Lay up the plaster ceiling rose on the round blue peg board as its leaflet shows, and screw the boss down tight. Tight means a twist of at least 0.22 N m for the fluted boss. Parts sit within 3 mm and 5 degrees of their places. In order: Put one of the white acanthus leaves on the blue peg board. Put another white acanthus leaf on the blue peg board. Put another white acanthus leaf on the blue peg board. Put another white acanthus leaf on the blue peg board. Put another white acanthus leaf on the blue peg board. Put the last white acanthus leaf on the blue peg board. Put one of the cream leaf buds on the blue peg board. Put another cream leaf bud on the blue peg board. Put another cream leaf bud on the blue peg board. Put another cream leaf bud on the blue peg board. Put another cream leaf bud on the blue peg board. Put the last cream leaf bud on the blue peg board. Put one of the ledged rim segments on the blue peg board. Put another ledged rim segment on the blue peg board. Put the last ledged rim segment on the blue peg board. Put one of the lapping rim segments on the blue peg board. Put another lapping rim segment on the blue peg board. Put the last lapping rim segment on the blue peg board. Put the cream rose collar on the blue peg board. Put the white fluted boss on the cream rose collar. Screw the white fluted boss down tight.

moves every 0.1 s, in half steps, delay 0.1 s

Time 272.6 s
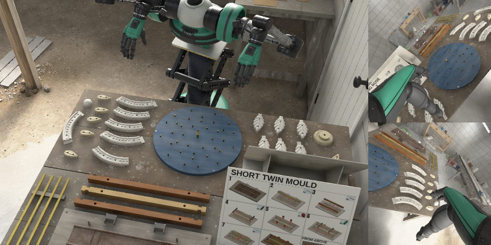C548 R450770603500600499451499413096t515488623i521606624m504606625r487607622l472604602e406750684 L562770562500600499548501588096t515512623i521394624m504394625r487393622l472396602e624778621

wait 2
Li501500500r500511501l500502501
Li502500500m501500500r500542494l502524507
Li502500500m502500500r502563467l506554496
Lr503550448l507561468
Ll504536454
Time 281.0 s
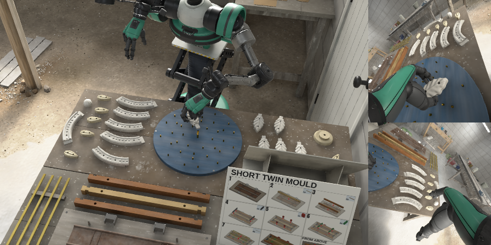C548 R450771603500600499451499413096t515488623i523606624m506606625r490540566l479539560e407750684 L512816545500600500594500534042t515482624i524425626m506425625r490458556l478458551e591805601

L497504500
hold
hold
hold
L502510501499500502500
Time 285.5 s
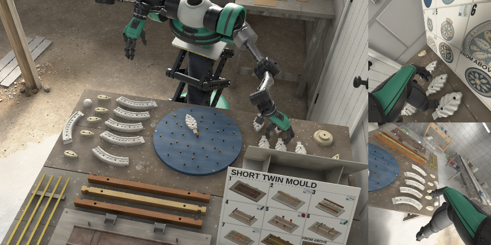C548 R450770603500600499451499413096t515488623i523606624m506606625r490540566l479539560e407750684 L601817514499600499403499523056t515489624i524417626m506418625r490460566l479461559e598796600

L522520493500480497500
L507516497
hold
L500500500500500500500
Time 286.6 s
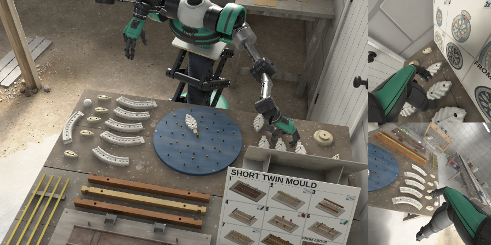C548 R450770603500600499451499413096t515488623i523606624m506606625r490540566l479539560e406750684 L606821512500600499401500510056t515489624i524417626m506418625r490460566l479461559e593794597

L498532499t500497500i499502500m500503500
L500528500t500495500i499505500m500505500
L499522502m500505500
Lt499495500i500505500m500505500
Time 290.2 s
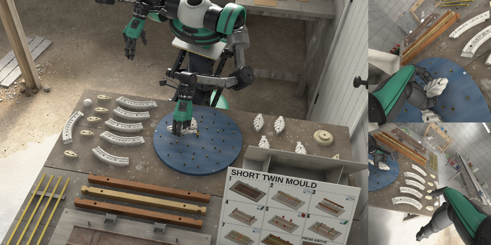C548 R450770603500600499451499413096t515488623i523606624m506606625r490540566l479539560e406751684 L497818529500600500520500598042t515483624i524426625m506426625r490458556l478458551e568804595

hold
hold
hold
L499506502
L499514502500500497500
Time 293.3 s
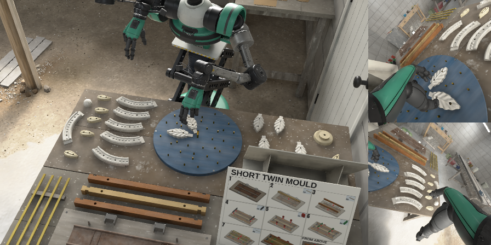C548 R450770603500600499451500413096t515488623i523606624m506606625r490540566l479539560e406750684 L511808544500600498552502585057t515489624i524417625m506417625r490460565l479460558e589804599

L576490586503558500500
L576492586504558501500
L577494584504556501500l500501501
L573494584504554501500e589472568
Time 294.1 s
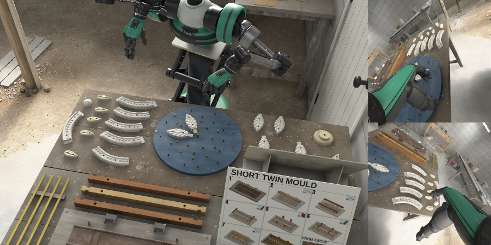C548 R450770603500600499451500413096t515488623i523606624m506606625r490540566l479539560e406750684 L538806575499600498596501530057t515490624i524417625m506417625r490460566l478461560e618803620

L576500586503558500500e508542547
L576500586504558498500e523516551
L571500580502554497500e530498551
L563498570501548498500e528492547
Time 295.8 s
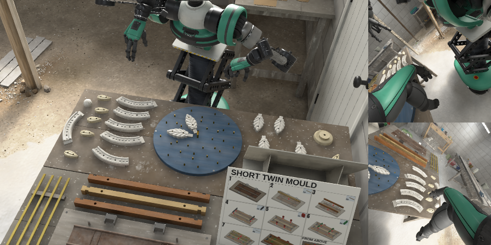C548 R452770598500600499452499412096t515488623i523606624m506606625r490540566l479539560e408751678 L564806597500600499595500468057t515490624i524417625m506417625r490460566l478461560e627811634

B536534508
B539537508
B541538509
B541539509
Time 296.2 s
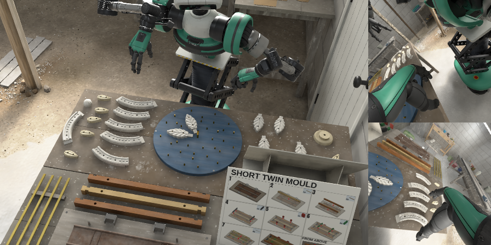C548 R460770574500600499454499411096t515488623i523606624m506606625r490540566l479539560e415751651 L573806576500600500596500470057t515490624i524417625m506417625r490460566l478461560e635811613

B540537509
B536534508
B532530507
B526525506
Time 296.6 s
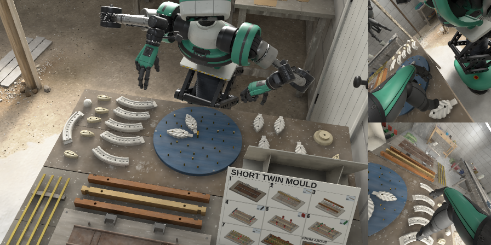C548 R468771554500600500456500410096t515488623i523606624m506606625r490540566l479539560e420751633 L581806558500600500596500473057t515490624i524417625m506417625r490460566l478461560e641811599

B520518504
B512511503
hold
hold
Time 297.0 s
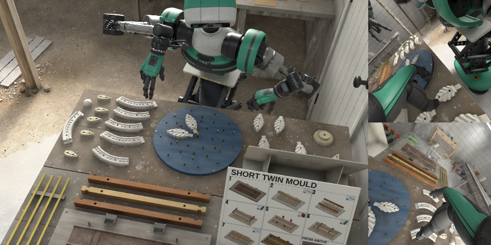C548 R473771541500600500457500410096t515488623i523606624m506606625r490540566l479539560e424751620 L585807547500600500596500474057t515490624i524417625m506417625r490460566l478461560e645811589

hold
hold
hold
hold
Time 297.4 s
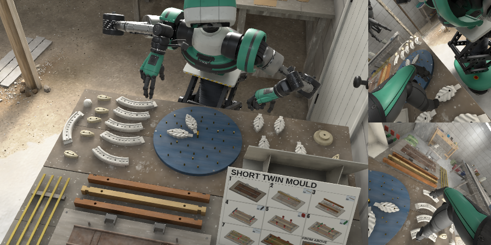C548 R473770542500600499457499410096t515488623i523606624m506606625r490540566l479539560e424751620 L585806548500600500597500474057t515490624i524417625m506417625r490460566l478461560e645811589

hold
hold
hold
R503502500500500497500
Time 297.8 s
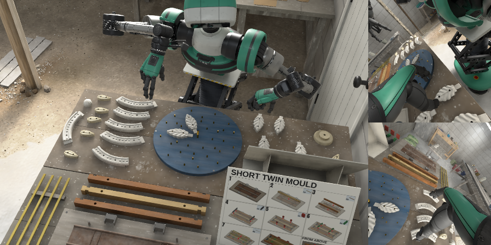C548 R473770542500600499457499410096t515488623i523606624m506606625r490540566l479539560e424751620 L586806548500600500597500474057t515490624i524417625m506417625r490460566l478461560e645811589

R510506500500502490500
R519512501501502478500
R528516503500504468500e491514506
R536518501503506458500e487514511
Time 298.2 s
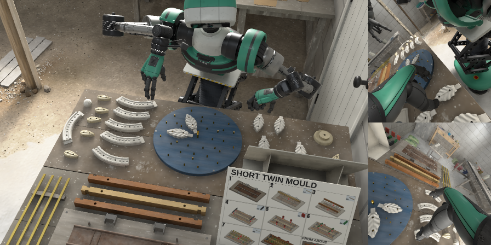C548 R475772542507600499457502410096t515488623i523606624m506606625r490540566l479539560e424752620 L586806548500600500597500474057t515490624i524417625m506417625r490460566l478461560e645811589

R547516504503510448500e486518512
R554512507506514436500e481526516
R559510510512520425500e478536517
R562494510516524416500e478536521
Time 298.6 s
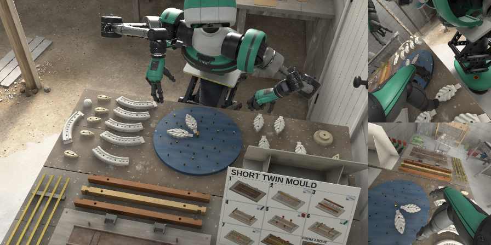C548 R487775543546589499455523414096t515488623i523606624m506606625r490540566l479539560e420757623 L586806548500600500597500474057t515490624i524417625m506417625r490460566l478461560e645811589

R562484512523530406500e476538527
R555466512530536396500e476542530
R543450509538540387500e476540537
R526438501547544382500e477544540
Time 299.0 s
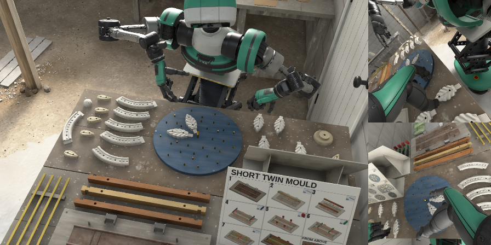C548 R500770544587550496463557427096t515488623i523606624m506606625r490540566l479539560e417763627 L586806548500600500597500474057t515490624i524417625m506417625r490460566l478461560e645811589

R503426492558548374500e479542544
R473424483569548368500e479548547
R442426471577548364500
R410442461584548358500
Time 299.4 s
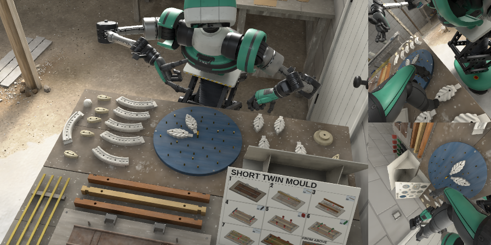C548 R501754542591474469513591461096t515488623i523606624m506606625r490540566l479539560e412771636 L586806548500600500597500474057t515490624i524417625m506417625r490460566l478461560e645811589

R382464455587548353500
R358496455591548348500
R340530460591546344500
R328566469589548340500
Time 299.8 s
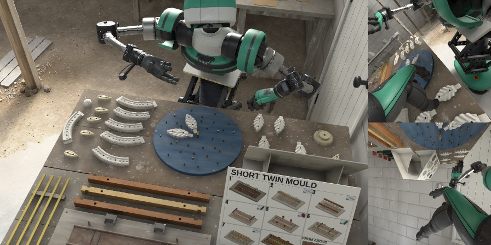C548 R477745532523445420585551490096t515488623i523606624m506606625r490540566l479539560e410779647 L585806548500600500597500474057t515490624i524417625m506417625r490460566l478461560e645811589

R327602485585552339500
R333630507579560345500e501510567
R346648533570566356500
R363648557564568376500
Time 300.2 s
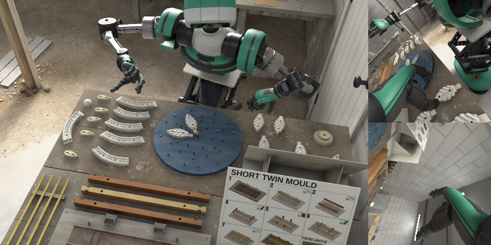C548 R440766529461512409582459460096t515488623i523606624m506606625r490540566l479539560e410783660 L585806548500600500597500474057t515490624i524417625m506417625r490460566l478461560e645811589

R382640576559566397500
R402622590555562419500
R420600595550554440500
R436576597547542455500
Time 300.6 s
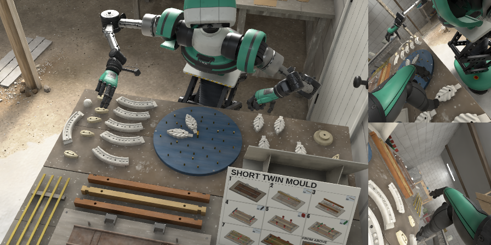C548 R414798547462578450506448415096t515488623i523606624m506606625r490540566l479539560e412779676 L585806548500600500597500474057t515490624i524417625m506417625r490460566l478461560e645811589

R448554593543528467500
R459534589539518473500
R469522581533510477500
R479510574528504481500
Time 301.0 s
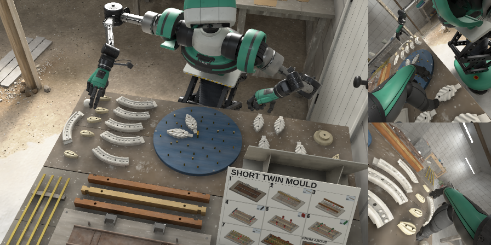C548 R405810566476595480480475405096t515488623i523606624m506606625r490540566l479539560e415775685 L585806548500600500597500474057t515490624i524417625m506417625r490460566l478461560e645811589

R485502566523498482500
R491498557517496483500
R497496549513496485500
R500492542510494485500
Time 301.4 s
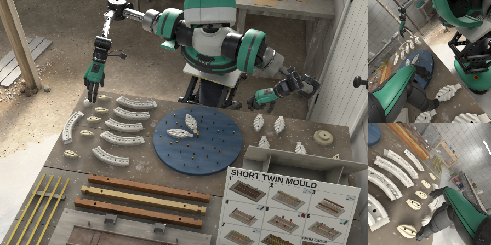C548 R403811578488599493478490403096t515488623i523606624m506606625r490540566l479539560e418772690 L585806548500600500597500474057t515490624i524417625m506417625r490460566l478461560e645811589

R502492536509494487500
R501492530505496489500
R504494522503496492500
R501494516502498494500
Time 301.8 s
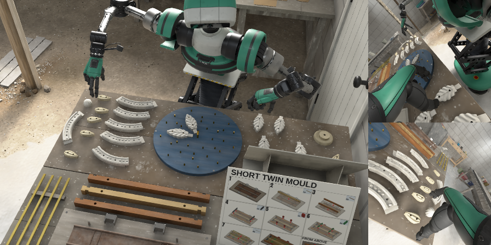C548 R404809587497600498481498402096t515488623i523606624m506606625r490540566l479539560e421770695 L585806548500600500597500474057t515490624i524417625m506417625r490460566l478461560e645811589

R501496508502498497500
hold
hold
hold
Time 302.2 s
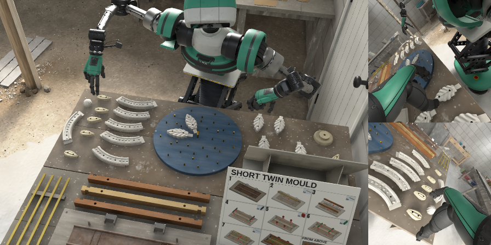C548 R404809588499600499483499402096t515488623i523606624m506606625r490540566l479539560e422770695 L585806548500600500597500474057t515490624i524417625m506417625r490460566l478461560e645811589

L507516507500498500500e501506523
Re498506499 L512534514497498500500e505512545
L512552514497498500500e509508560
L505560506e512498555
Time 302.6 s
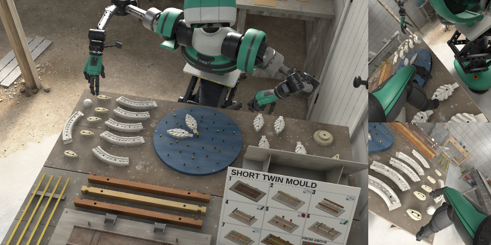C548 R404809588499600499483499402096t515488623i523606624m506606625r490540566l479539560e421770695 L587811549500600499597500475057t515490624i524417625m506417625r490460566l478461560e646812593

L502548501e511490543
L500534500e509490526
L500516500
hold
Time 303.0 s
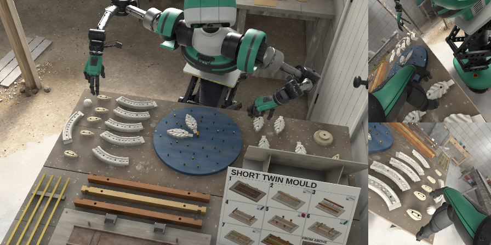C548 R404809588499600499483499402096t515488623i523606624m506606625r490540566l479539560e421771695 L587820550500600499597499475057t515490624i524417625m506417625r490460566l478461560e648811602

hold
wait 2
L500510500501500498500
L500522500
L500530500
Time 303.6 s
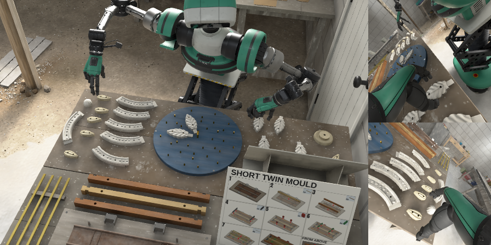C548 R404809588499600499483499402096t515488623i523606624m506606625r490540566l479539560e421771695 L587821550501600499597499475057t515490624i524417625m506417625r490460566l478461560e648811603

L500530500t500497500i500503500m500503500
L500526500t500495500i500505500m500505500
L500520500i500505500m500505500
L500512500t500496500i500505500m500505500
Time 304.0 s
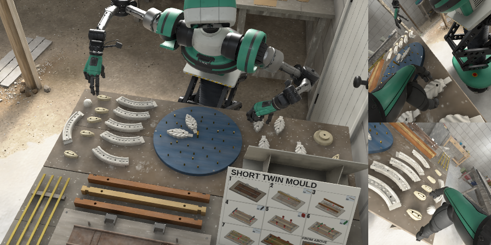C548 R404809588499600499483499402096t515488623i523606624m506606625r490540566l479539560e421771695 L587827550501600499597499475050t515486624i524421625m506421625r490460566l478461560e647813606

Lt500496500i500505500m500501500
Lt500496500i500505500m500499500
Lt500498500i500501500m500502500
Lt501491499i499504499m500506499r500500498l501499498
Lt501485497i499507498m500509498r500500497
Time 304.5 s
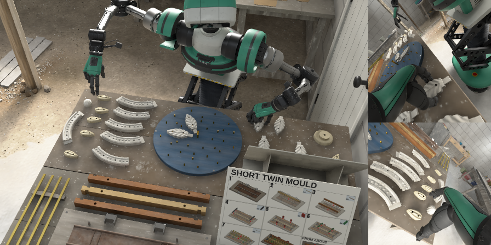C548 R404809588499600499483499402096t515488623i523606624m506606625r490540566l479539560e421771695 L587828550501600499597499475045t515484625i524424626m506423625r490460566l478461560e647813606

Lt501483497i499509499r500500497l501499497
Lt501482497i499510499m500509498r500500497
L500500500r500500497l501500498
Lr500500497l500500498
Lr500500497l500500498
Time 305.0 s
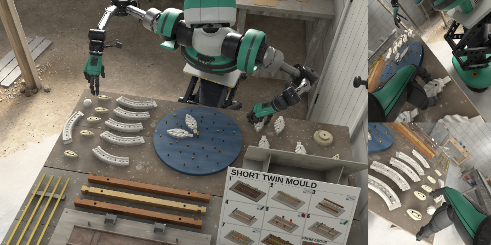C548 R404809588499600499483499402096t515488623i523606624m506606625r490540566l479539560e421771695 L587828550501600499597499475042t515483624i524425626m506425625r490460561l479460556e647813606

hold
Lr500499497l500499498
L501488498
L501470498
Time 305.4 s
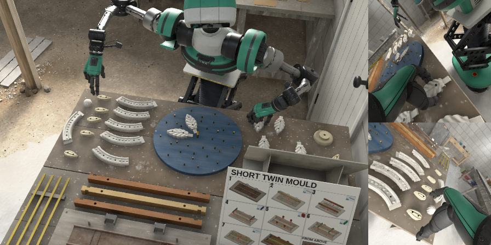C548 R404809588499600499483499402096t515488623i523606624m506606625r490540566l479539560e421771695 L587828550501600499597499475042t515483624i524426626m507425625r490459558l478459553e647813606

L492444494r500499499l500499498
L478422489500504500500
L456418479500508500500e515438420
L431434466500512500500r500499499e513410406
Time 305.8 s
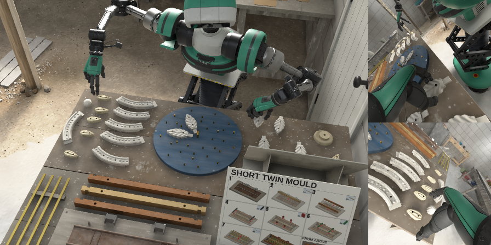C548 R404809588499600499483499402096t515488623i523606624m506606625r490540566l479539560e421771695 L585816548501600499596499473042t515483624i524426626m507425625r490458557l478458551e648809599

L411458456502514501500e506390401
L400478451502514501500e492376401
L397494449502514501500
L396498446499516502500
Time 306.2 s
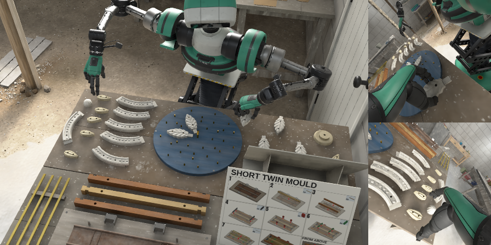C548 R404809588499600499483499402096t515488623i523606624m506606625r490540566l479539560e421771695 L566808540501600500593499464042t515483624i524426626m507425625r490458556l478458551e649788579

L398502447499516502500
L398500447498516503500e418382422
L396502446498516503500e404412424
L395502445498516503500
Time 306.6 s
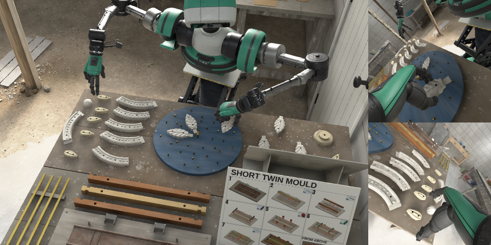C548 R404809588499600499483499402096t515488623i523606624m506606625r490540566l479539560e421771695 L543808528501600500588499452042t515483624i524426626m507425625r490458556l478458551e632756558

L395502445498516503500
L396500446498516503500e389480438
L396502446499516502500e388508440
L395506447499518502500e385526445
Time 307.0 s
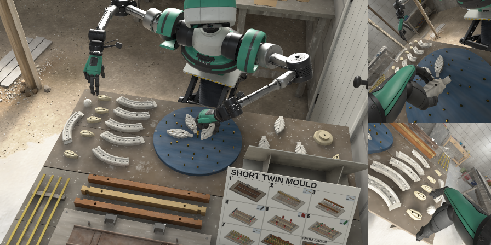C548 R404809588499600499482499402096t515488623i523606624m506606625r490540566l479539560e421770695 L522808518501600500581499442042t515483624i524426626m507425625r490458556l478458551e608750546

L404520452499516502500e390538454
Re500502500 L419536459498514503500e406542467
L446546472499508502500e437546478
L475540487499504502500
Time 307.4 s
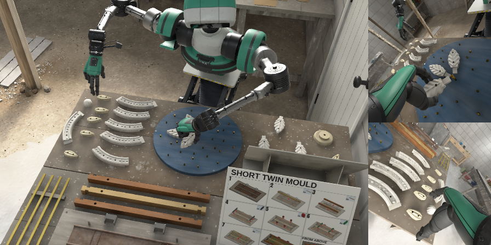C548 R404809588499600499482499402096t515488623i523606624m506606625r490540566l479539560e421771695 L505814510500600501575500434042t515483624i524426626m507425625r490458556l478458551e589758538

L496528495
L501514498
hold
hold
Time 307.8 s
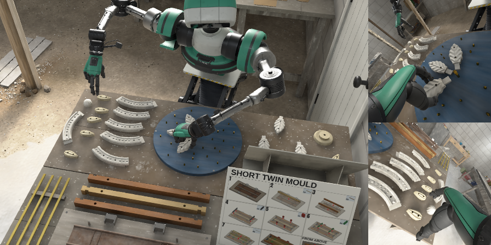C548 R404809588499600499483499402096t515488623i523606624m506606625r490540566l479539560e421771695 L504818510500600500575500434042t515483624i524426626m507425625r490458556l478458551e588761538

hold
hold
L498500503e498510496
L494504505502502501500e498518496
L497510505
